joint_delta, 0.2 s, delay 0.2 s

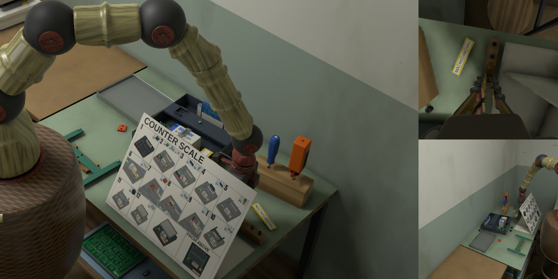R joints 60 38 39 75 0 28 41, 329 -525 53, 0 0 -100, -98 19 0, 8. Torso joints 409. Base. Camera -845 -790 1367, 72 22 -66, 36 -93 8

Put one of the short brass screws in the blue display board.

R500494499504500503500493 B500500500
